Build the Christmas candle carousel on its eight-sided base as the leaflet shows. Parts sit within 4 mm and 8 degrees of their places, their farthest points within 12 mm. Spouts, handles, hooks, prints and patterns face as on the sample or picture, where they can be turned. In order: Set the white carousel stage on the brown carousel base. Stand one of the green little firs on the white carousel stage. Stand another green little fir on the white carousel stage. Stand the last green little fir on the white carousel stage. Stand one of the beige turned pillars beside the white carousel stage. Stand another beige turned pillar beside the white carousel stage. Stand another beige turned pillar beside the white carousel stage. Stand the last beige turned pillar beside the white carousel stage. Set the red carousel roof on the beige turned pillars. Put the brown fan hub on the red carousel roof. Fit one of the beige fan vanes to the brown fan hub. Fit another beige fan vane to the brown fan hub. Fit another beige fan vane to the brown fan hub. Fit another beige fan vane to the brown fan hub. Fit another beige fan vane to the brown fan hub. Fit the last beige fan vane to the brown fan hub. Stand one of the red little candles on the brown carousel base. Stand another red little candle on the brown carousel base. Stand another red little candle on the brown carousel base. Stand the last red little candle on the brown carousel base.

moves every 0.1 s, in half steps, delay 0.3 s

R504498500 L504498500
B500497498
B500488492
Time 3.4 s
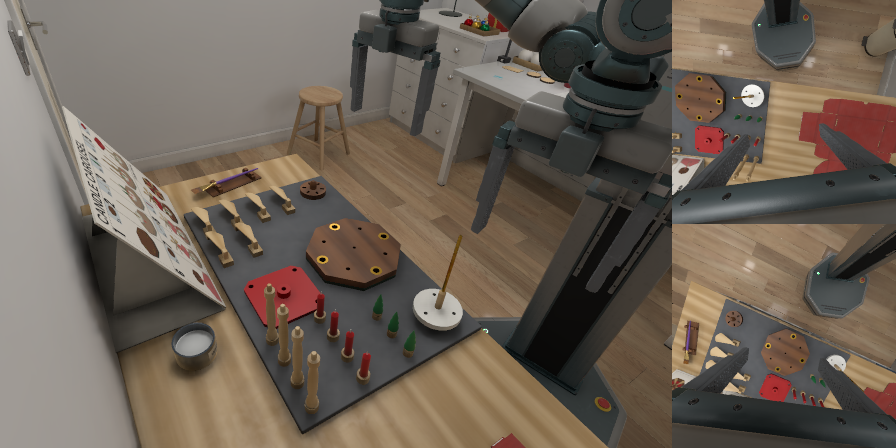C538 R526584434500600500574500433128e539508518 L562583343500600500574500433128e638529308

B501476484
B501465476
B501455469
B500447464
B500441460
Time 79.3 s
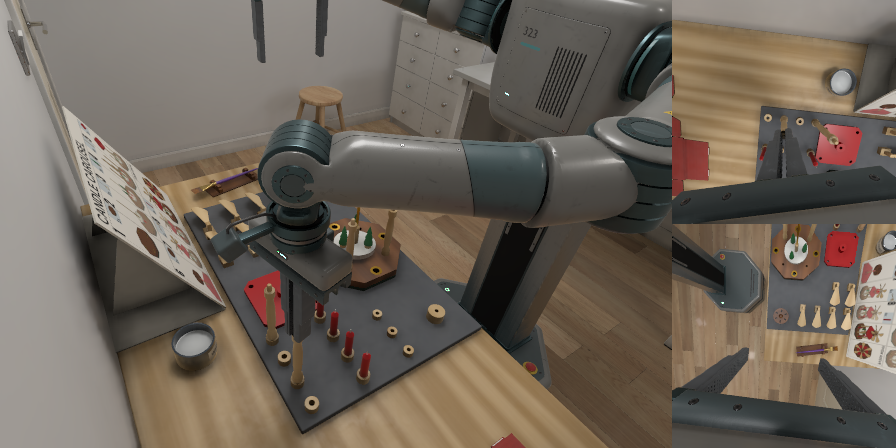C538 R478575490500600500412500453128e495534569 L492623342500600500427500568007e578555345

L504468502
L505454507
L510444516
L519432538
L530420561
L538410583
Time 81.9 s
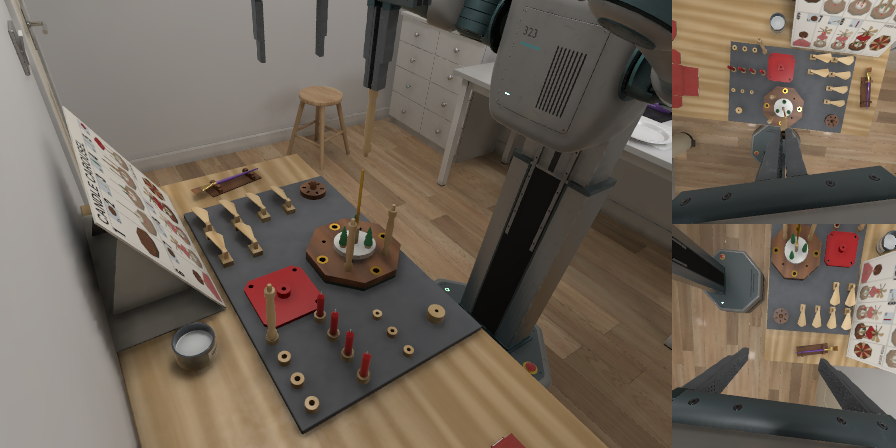C538 R478575490500600500412500453128e495534569 L518563420500600500427500568007e575513360

L510640529
L510644520
L507642512
L507628508
L505610504
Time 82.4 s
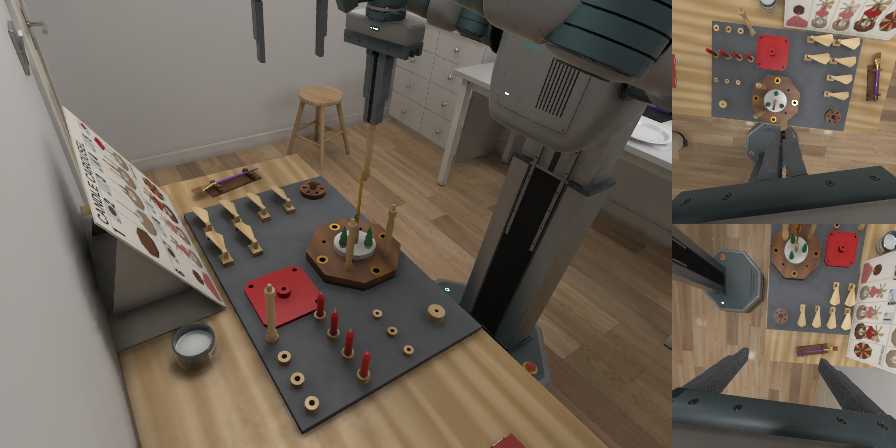C538 R478575490500600500412500453128e495534569 L520584431500600500427500568007e569524362

L504584502
L504560502
L503534499
hold
L503504499
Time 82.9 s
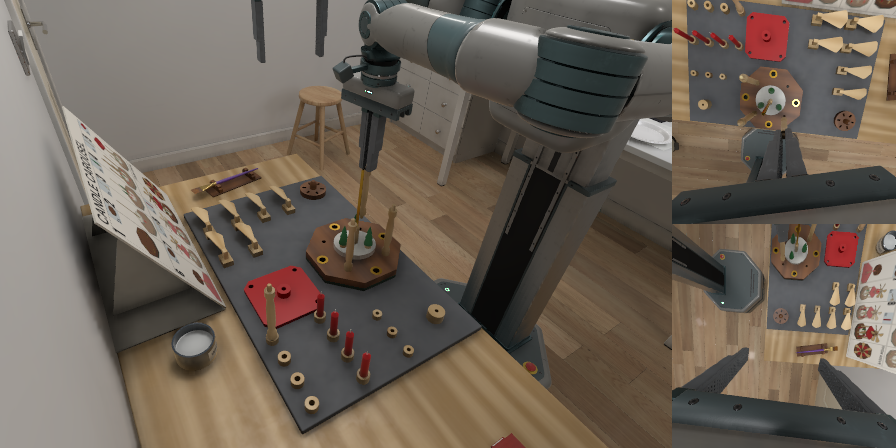C538 R478575490500600500412500453128e495534569 L521611434500600500427500568007e565538362

hold
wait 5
L503500499
L503504499
L503508499
L503512499
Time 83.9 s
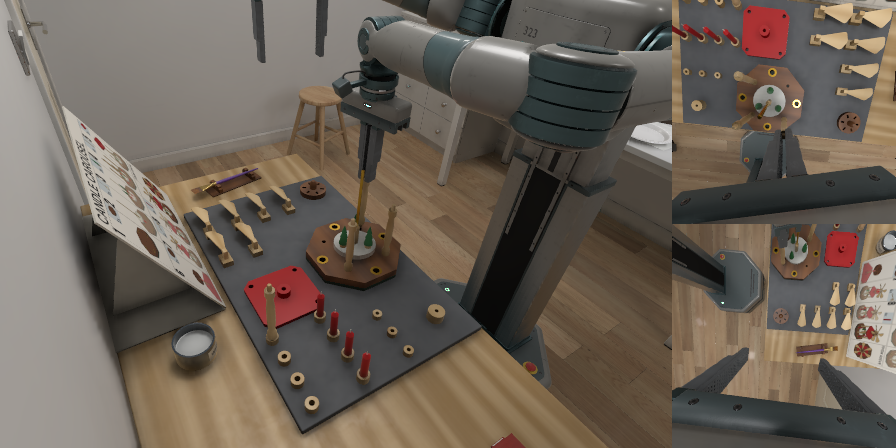C538 R478575490500600500412500453128e495534569 L521616434500600500427500568007e565541361

L503512499
L504514500
L504514500
L504516500
L503518499
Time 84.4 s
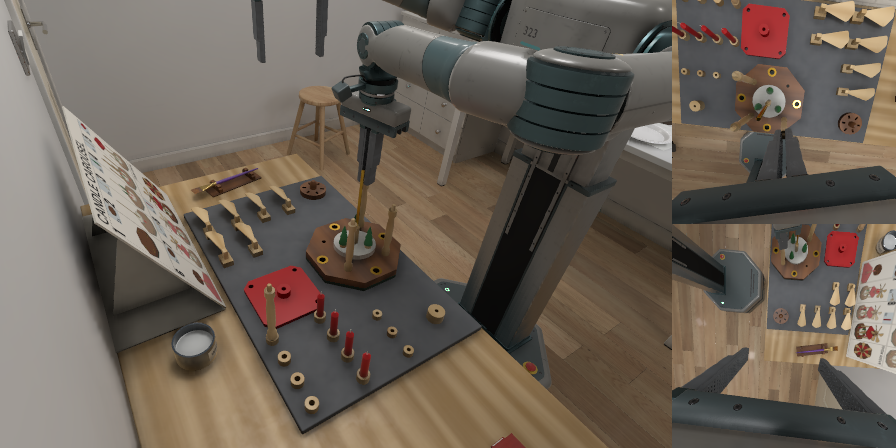C538 R478575490500600500412500453128e495534569 L521618434500600500427500568007e565542361

L503522499500500500500
L503524499
L504526497
L504526497
L504526497
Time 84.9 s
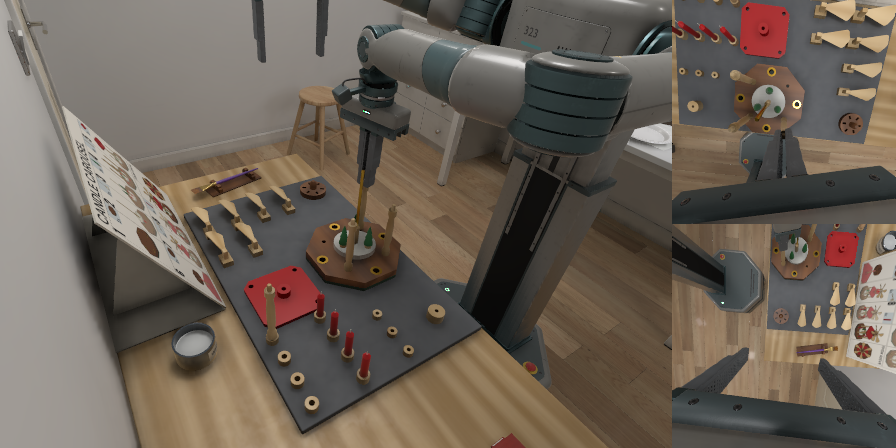C538 R478575490500600500412500453128e495534569 L521619434500600500427500568007e565543362

L505530498
L501500498
L503500499
hold
hold
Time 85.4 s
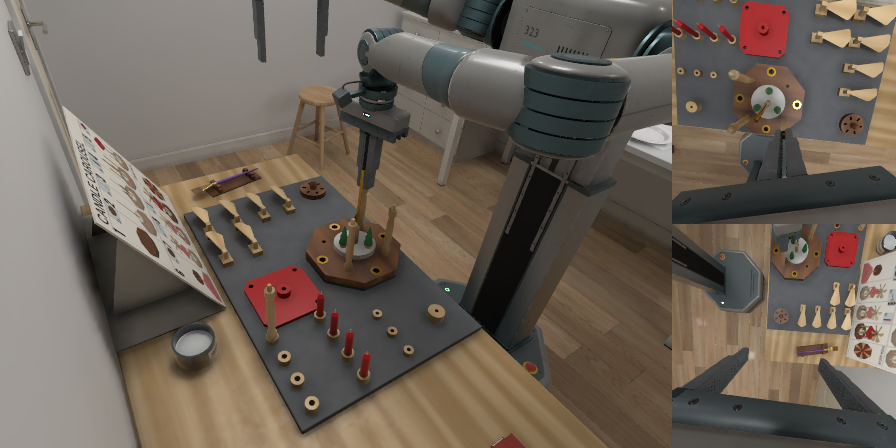C538 R478575490500600500412500453128e495534569 L521620434499600500427500568007e565544362

hold
hold
hold
L504498500
hold
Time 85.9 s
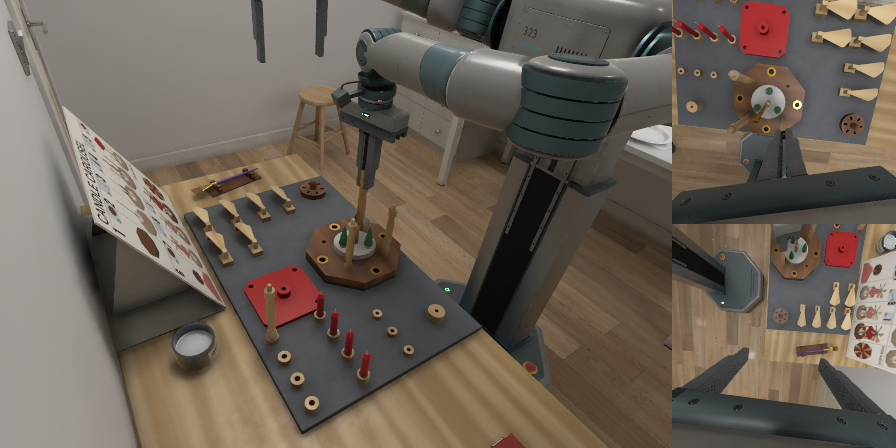C538 R478575490500600500412500453128e495534569 L521620434500600500427500568007e564544362

hold
hold
L504498500500500500520
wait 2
L503498499
L503496499
L503480499
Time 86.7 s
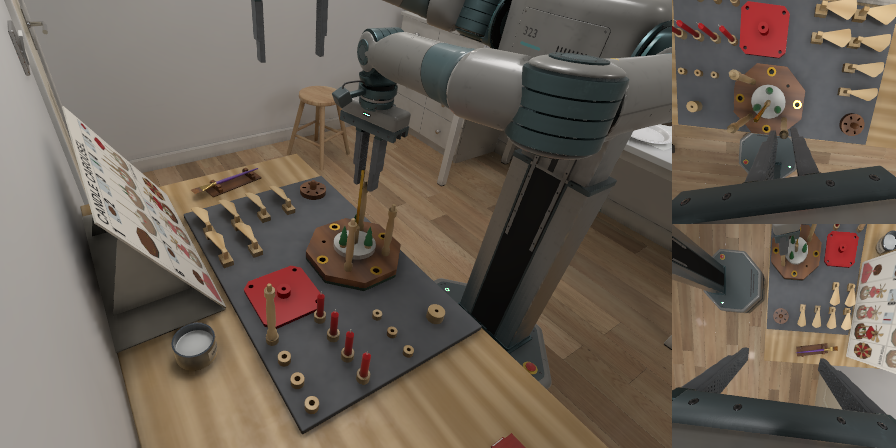C538 R478575490500600500412500453128e495534569 L521620434500600500427500568025e565544362

L501464498
L489450495
L474446490
L443448481
L415454470
L399466456
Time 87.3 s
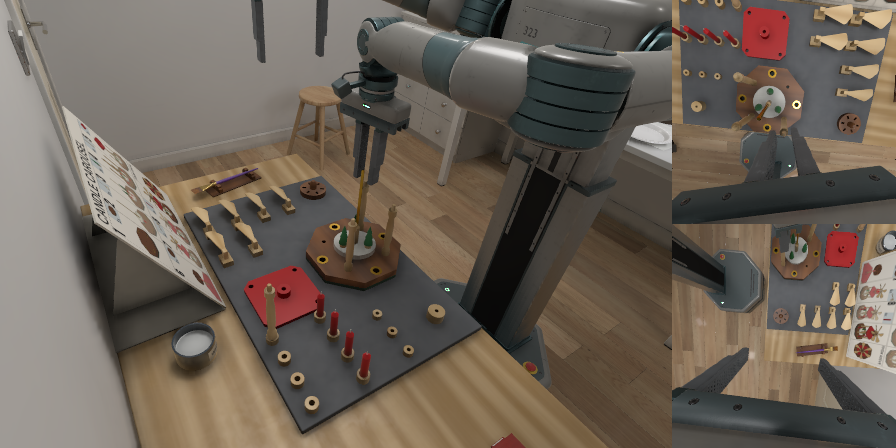C538 R478575490500600500412500453128e495534569 L520615434500600500427500568027e565541362

L397476441
L406486419
L417492395
L431498376
L444502364
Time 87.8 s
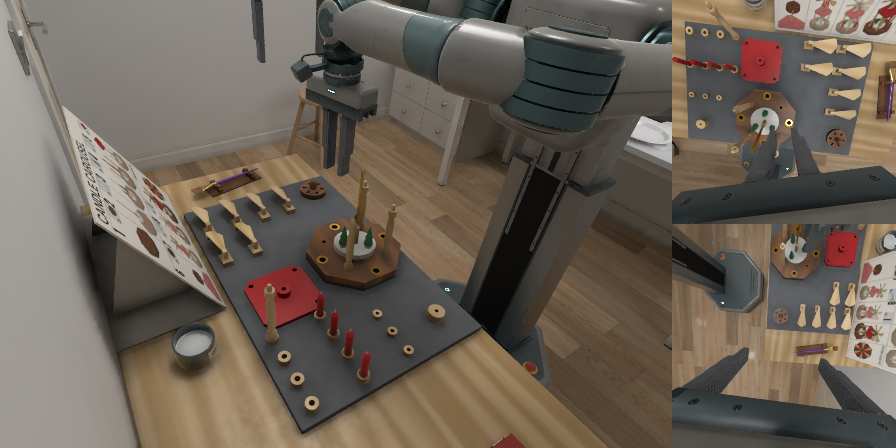C538 R478575490500600500412500453128e495534569 L505608428500600500427500568027e563538365

L453506357
L462506355
L467508353500500500500
L470510355
L473514354
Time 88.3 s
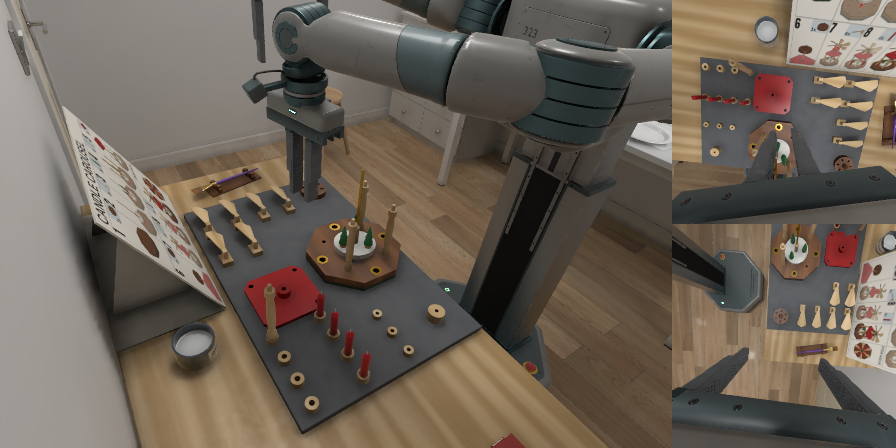C538 R478575490500600500412500453128e495534569 L490608405500600500427500568027e564540362

L474516356
L477520373
L482522396
L489526430
L495526460
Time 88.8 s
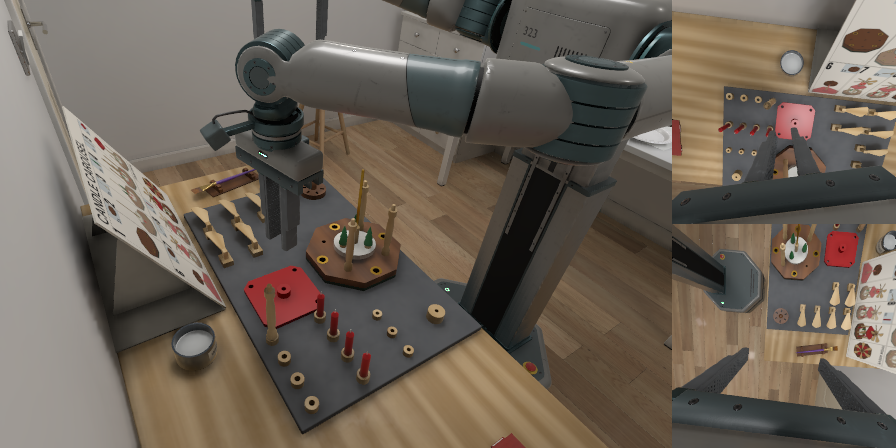C538 R478575490500600500412500453128e495534569 L483611373501600501427500568027e567543358

L502520483
hold
hold
hold
hold
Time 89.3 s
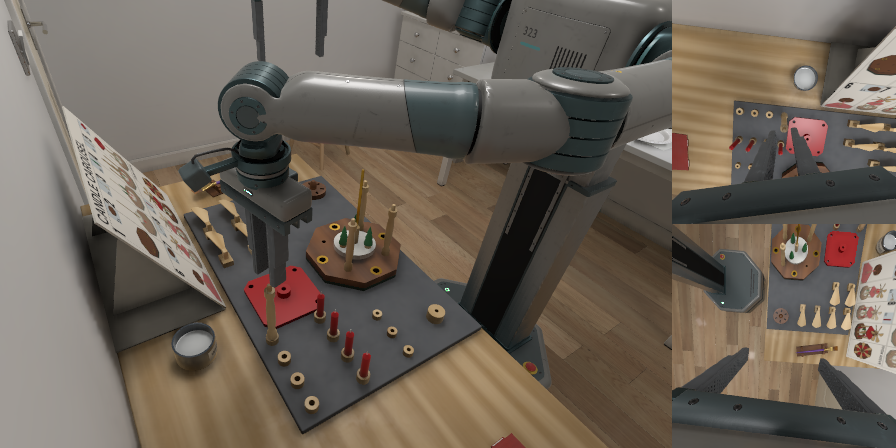C538 R478575490500600500412500453128e495534569 L480616362501600501427500568027e566547359

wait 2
L500512500
L500526500499500502500
L500538500
L502538501
L503528499
hold
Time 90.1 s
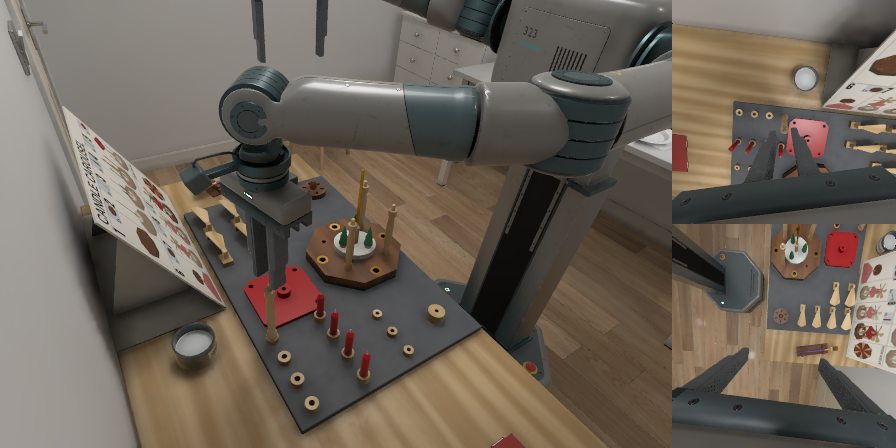C538 R478575490500600500412500453128e495534569 L480617361500600500427500568027e566548360

hold
L504498502
hold
hold
hold
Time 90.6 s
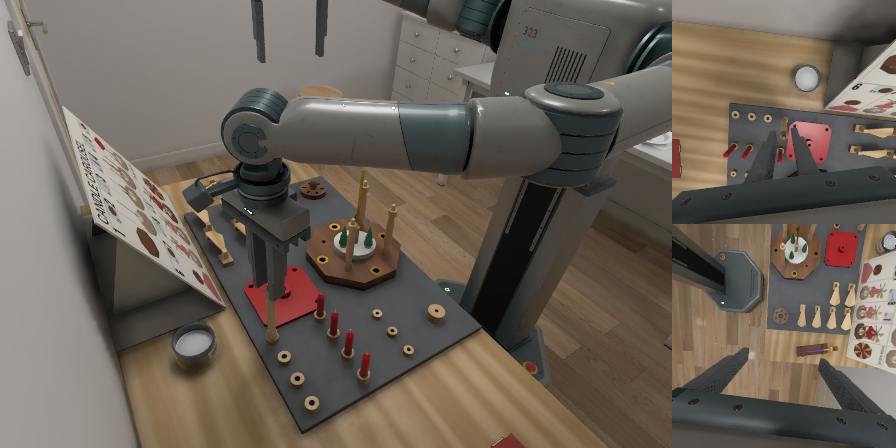C538 R478575490500600500412500453128e495534569 L480623361500600500427500568027e566551360

L504498500500500500474
hold
hold
hold
L504496500
L504482500
